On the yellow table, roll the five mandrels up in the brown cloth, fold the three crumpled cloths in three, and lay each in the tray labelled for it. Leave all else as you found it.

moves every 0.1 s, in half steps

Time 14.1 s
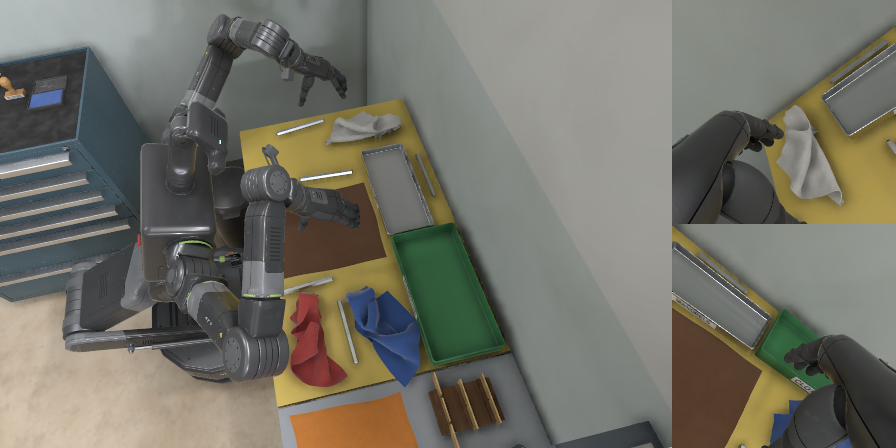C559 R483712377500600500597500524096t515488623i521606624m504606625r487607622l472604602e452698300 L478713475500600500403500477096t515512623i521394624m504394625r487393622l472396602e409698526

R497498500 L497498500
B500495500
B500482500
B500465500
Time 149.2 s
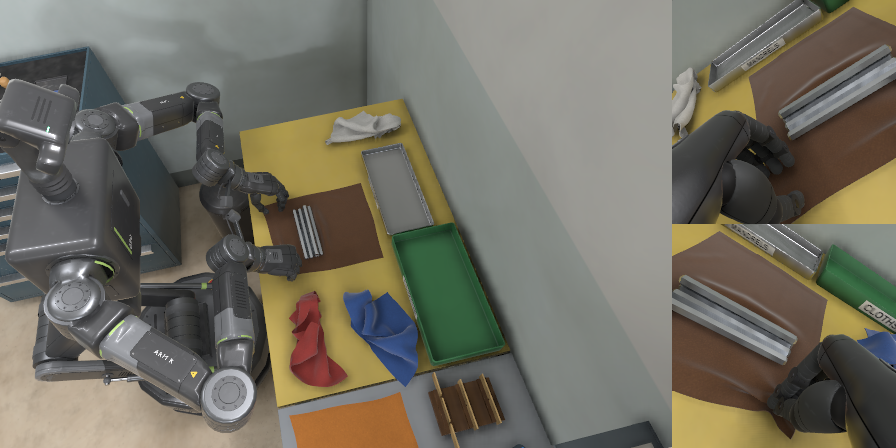C559 R452758372498599515598499520000t512545624i521545624m503553626r487547622l472549609e440707281 L440757415508599491404505473025t515473624i521433625m504433625r488432622l472431609e389724487

L497508500
L497506500
L499504499
hold
hold
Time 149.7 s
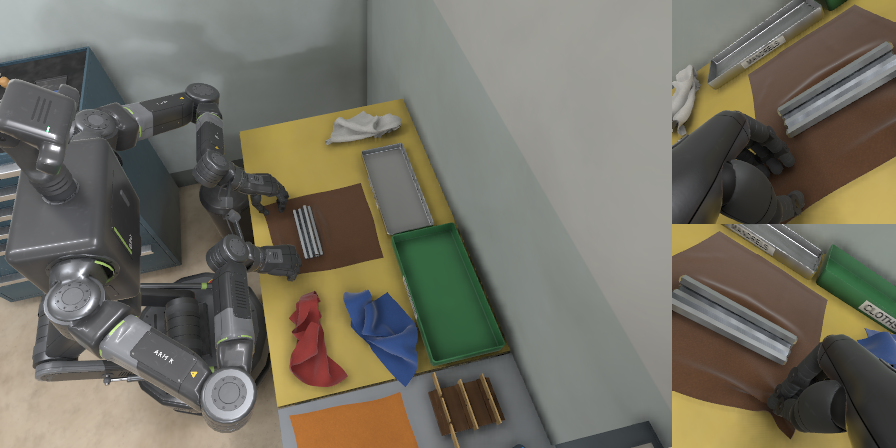C559 R452758372498599515598499520000t512545624i521545624m503553626r487547622l472549609e440707281 L440758415508599491404506472025t515473624i521433625m504433625r488432622l472431609e388725487

hold
L500502500
hold
L499504499
hold
hold
L500504500
hold
Lt501500500
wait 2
Lt501495500i500505500m500505500r500505500l500505500
L501504501
L504504501t500496500i500505500m500505500r500505500l500505500
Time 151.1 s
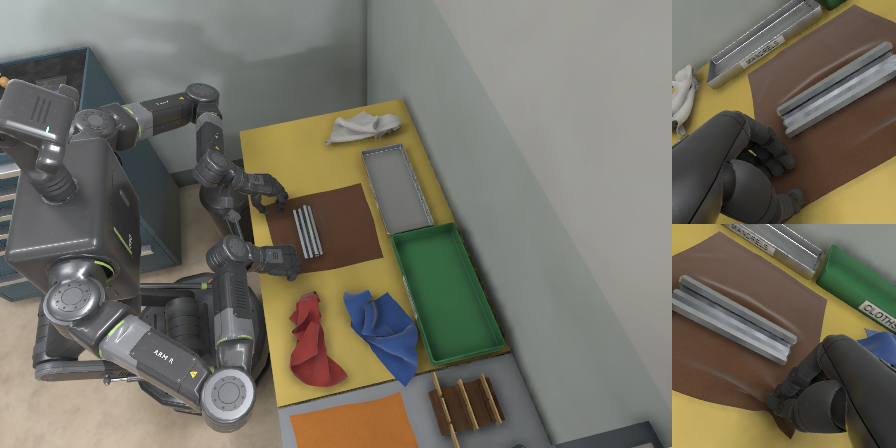C559 R452758372498599516598499520000t512545624i521545624m503553626r487547622l472549609e440707281 L440759415508599491404505472019t515470624i521437625m504436625r488436622l472434609e388725487

L504504501t500496500i500505500m500505500r500505500l500505500
L504504501i500505500m500505500r500505500l500505500
L504504501t500496500i500505500m500505500r500505500l500505500
L506504503t500496500i500505500m500505500r500505500l500505500
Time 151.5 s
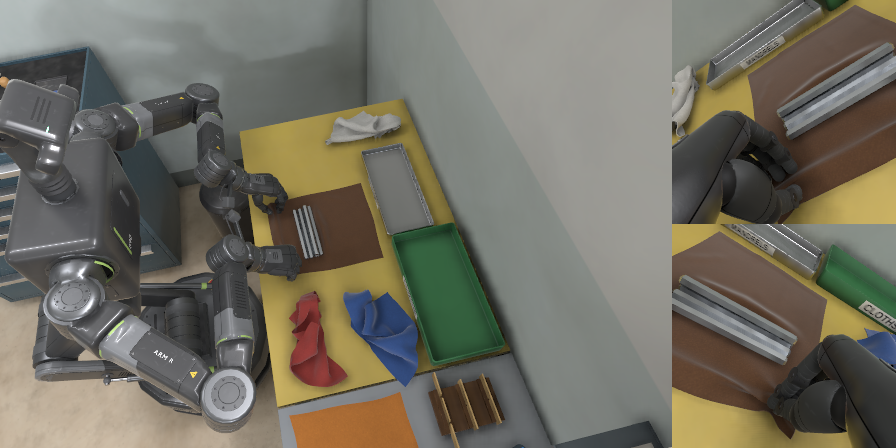C559 R452758372498599516598499520000t512545624i521545624m503553626r487547622l472549609e440707281 L441759415508599491404505472010t515467624i521442626m504442625r488442622l472440609e388725487

L506504503t500496500i500505500m500505500r500505500l500505500
L506504503t500496500i500506500m500505500r500505500l501505500
L504504501t500496500i500506499m500505500r500505500l501506500
L503504500t499496500i500506499m500505500r500505500l500506500
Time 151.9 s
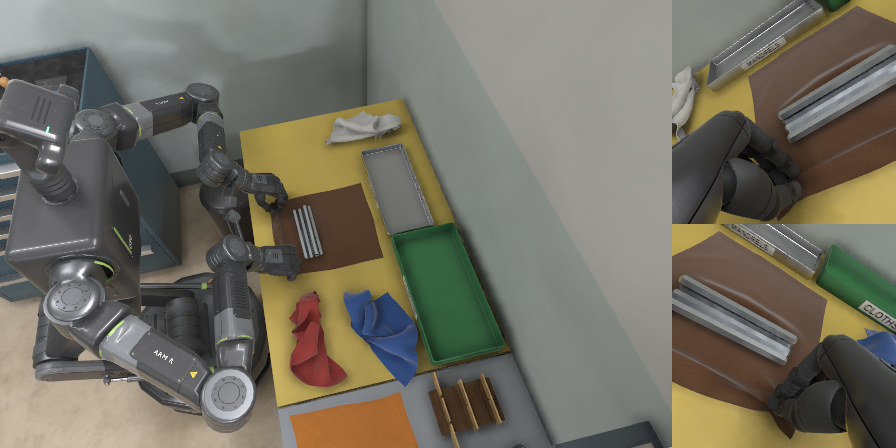C559 R452758372498599516598499520000t512545624i521545624m503553626r487547622l472549609e440707281 L442759416509599491404506472001t516464625i521448626m504447626r488448622l472446609e388725487

Lt499495500i500505499m500506500r500505500l500505500
Lt500493498i499504499m500502499
Lt501479492i498512495m501505497
Lt503467484i497518491m501508495
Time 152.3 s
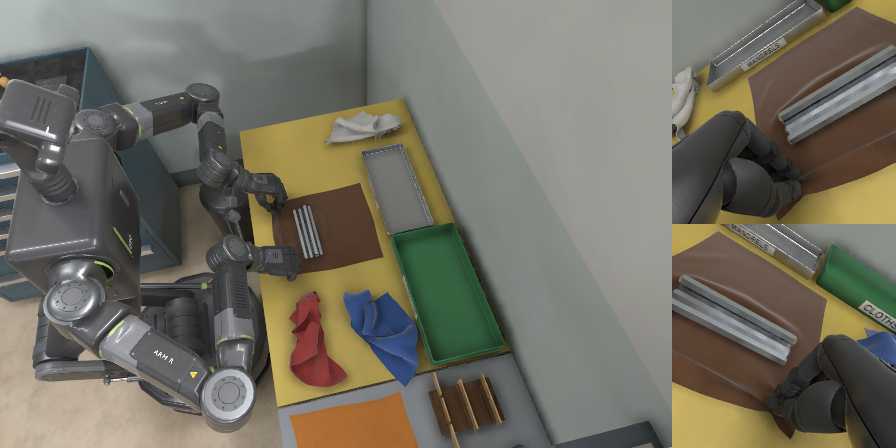C559 R452758372498599516598499520000t512545624i521545624m503553626r487547622l472549609e440707281 L443759416509599491404506472000t515462625i521449626m504451625r488452622l472451609e388725487

Lt504464482i498521490m501510495
hold
hold
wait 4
R501498499 L501498501500502503500
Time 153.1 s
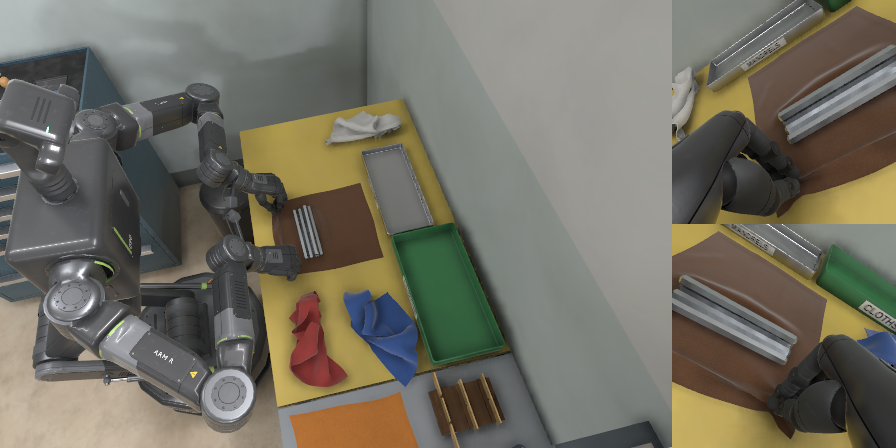C559 R452758372498599516598499520000t512545624i521545624m503553626r487547622l472549609e440707281 L443759416509599491404506472000t515460624i521449626m506451625r488453622l472451609e388725487

R503492500500500503500 L503492503497504506500
R506484500 L506484503496506507500
R508476503501498501500t506529485i498486493m502489495 L508476503494506506500
R511474503t505521490i499490495m502492496 L511472503496504504500
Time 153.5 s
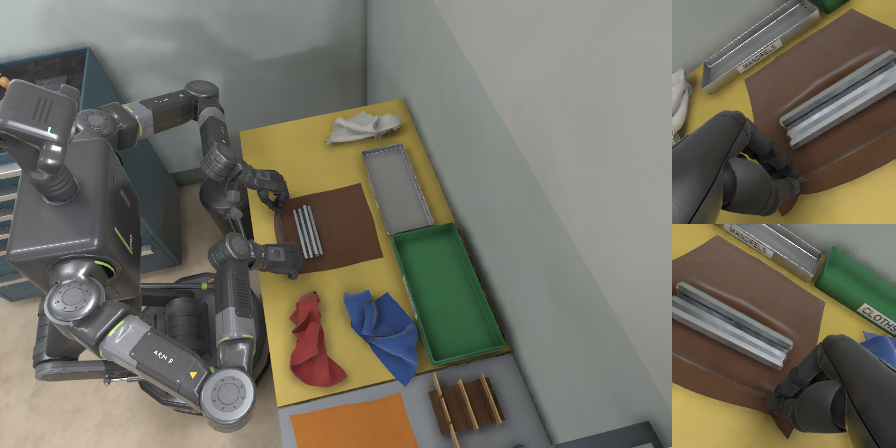C559 R454756373496599516598501521000t512545624i521545624m503553626r487547622l472549609e440706281 L444756416504599488403501476000t515460624i521449626m506451625r488453622l472451609e388723488

R514476503t504514494i499494497m502493497 L511474503496502501500
R517478503 L514478503
R520478506 L518478504
R523480506 L521480504
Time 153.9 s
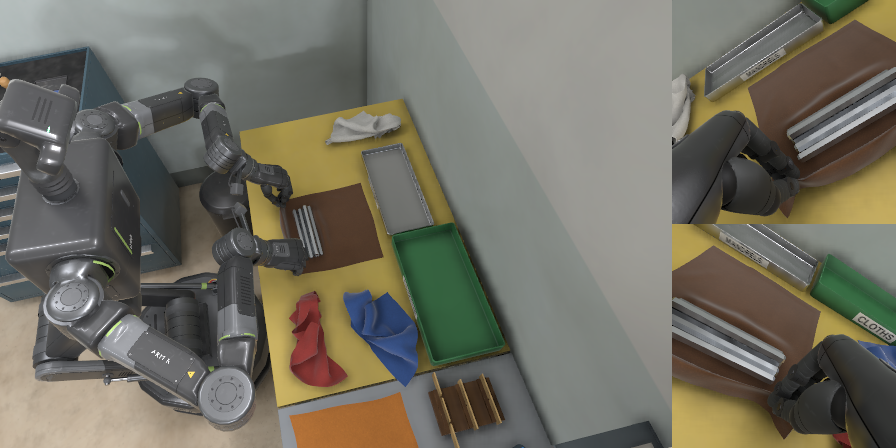C559 R457752373496599516598501521000t513545624i521547624m503553626r487547622l472549609e441703281 L447752417503599487403500476000t515460624i521449626m506451626r488453622l472451609e389721489

R525482506 L523482506
R525484506 L524486507
R524486507 L524486507500500500500
R523490506 L523490506
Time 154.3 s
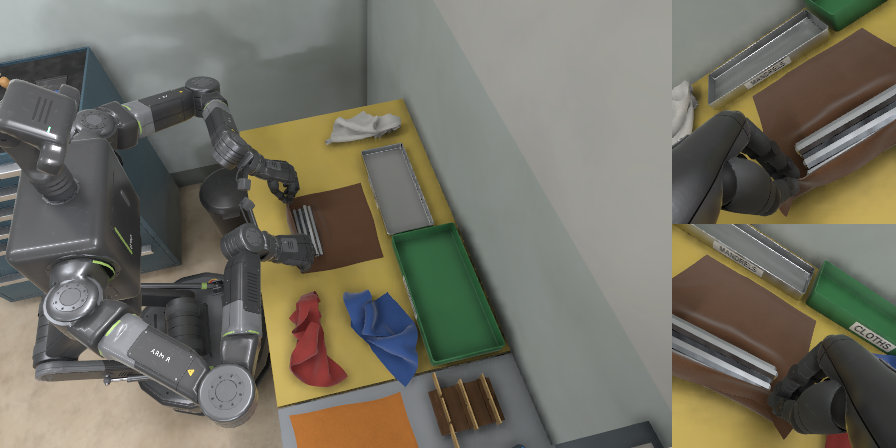C559 R462749375496599516598501521000t513545624i521547624m503553626r487547622l472549609e442701282 L452749418503599487403500476000t515460624i521449626m506451626r488453622l472451609e391719488

R518494504 L516492504
R510496501 L508496503
hold
hold
hold
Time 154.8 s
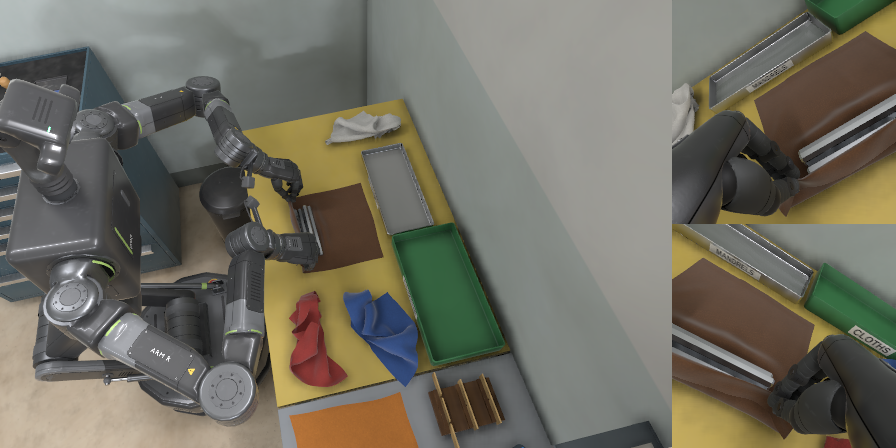C559 R464749375496599516598501521000t513545624i521547624m503553626r487547622l472549609e442701282 L454749419503599487403500476000t515460624i521449626m506451626r488453622l472451609e392719488

hold
hold
L497500500
hold
R499498499
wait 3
R501496501 L501496501
R507492501 L506492503
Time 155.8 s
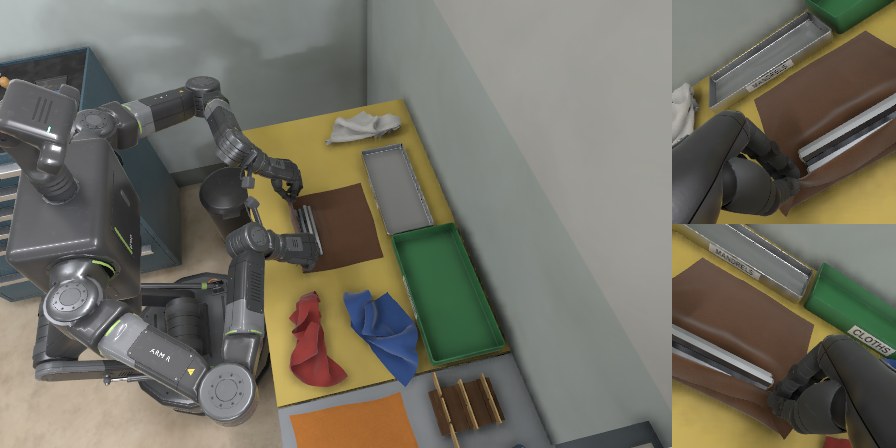C559 R465749375496599516598501521000t513545624i521547624m503553626r487547622l472549609e442701282 L454749419503599487403500476000t515460624i521449626m506451626r488453622l472451609e391719488

R513488504 L513488504
R517486506499500499500 L517484503
R520486506 L521484504
R523486506 L524484504e511484497
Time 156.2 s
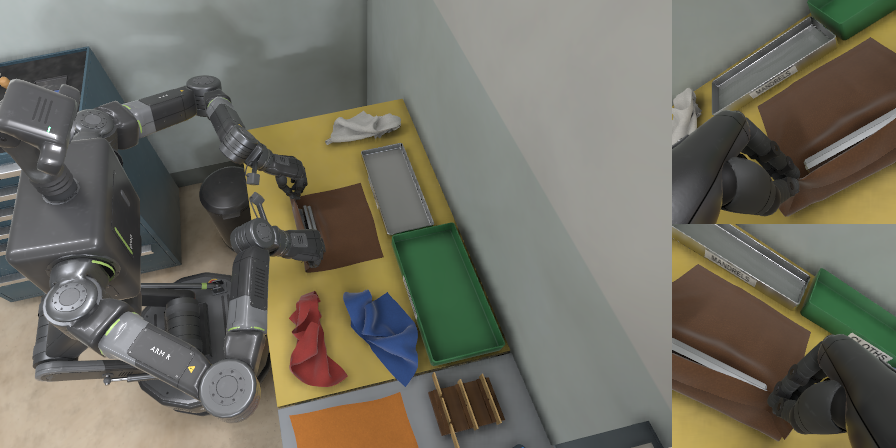C559 R468747376496599515598500521000t513545624i521547624m503553626r487547622l472549609e443700283 L457747419503599487403500476000t515460624i521449626m506451626r488453622l472451609e393717487

R524488504 L524488507
R524490507 L525490506
R525494506 L525494506
R527496507 L525496506
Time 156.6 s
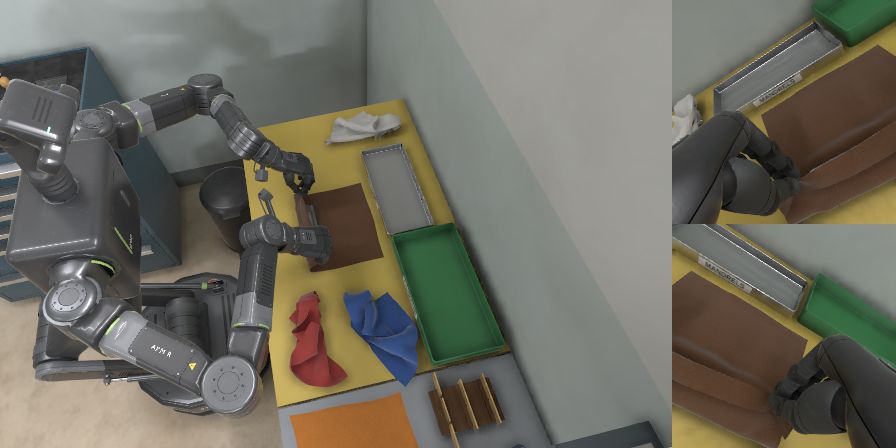C559 R474745377496599515598500521000t513545624i521547624m503553626r487547622l472549609e444699285 L463745421503599487403500476000t515460624i521449626m506451626r488453622l472451609e395715487

R528496506 L525498509
R527496507 L525496506
R523496506 L525496506
R521498504 L523496506
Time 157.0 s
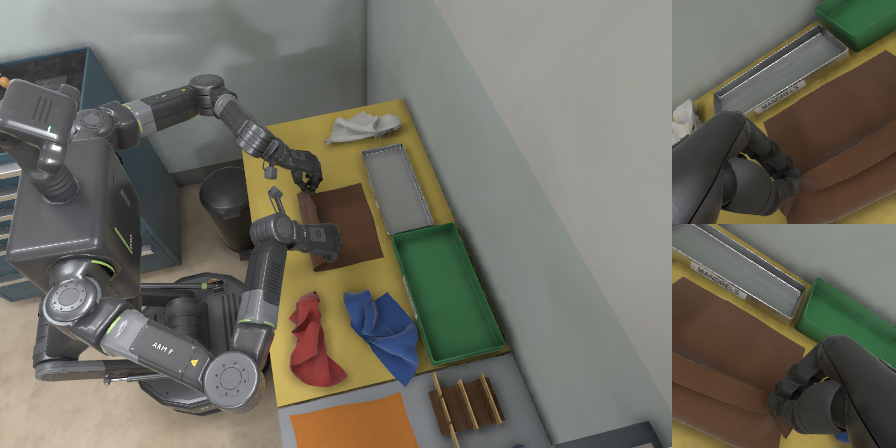C559 R479745378496599515598500521000t513545624i521547624m503553626r487547622l472549609e444699287 L468745422503599487403500476000t515459624i521449626m506451626r488453622l472451609e396715485

R518498504 L518498504
R513498504 L513498504
R506498503 L507498501
hold
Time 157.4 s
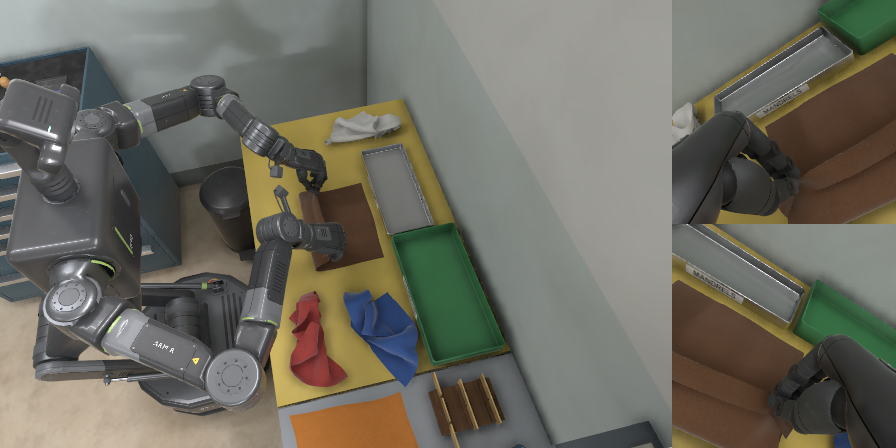C559 R481745379496599515598500521000t513545624i521547624m503553626r487547622l472549609e445699288 L471745423503599487403500476000t515459624i521449626m506451626r488453622l472451609e397715485

hold
R499498499
hold
hold
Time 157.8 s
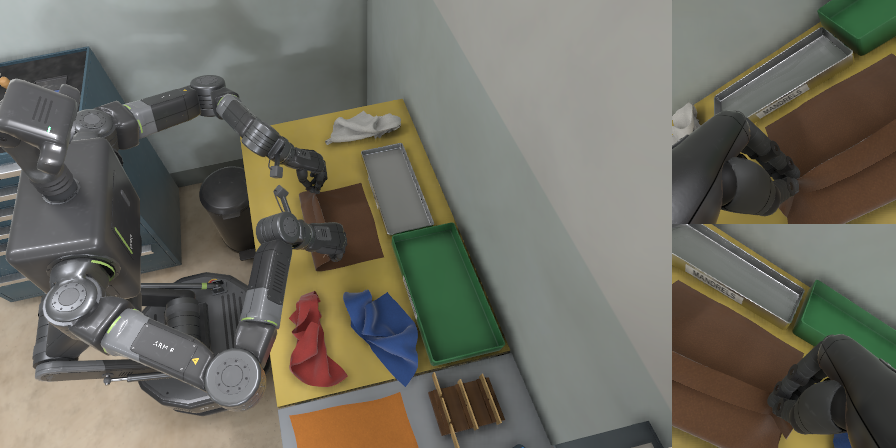C559 R481745379497599515598500521000t513545624i521547624m503553626r487547622l472549609e445699288 L471745423503599487403500476000t515459624i521449626m506451626r488453622l472451609e397715485

hold
hold
L497498500500502500500
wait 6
L500498500
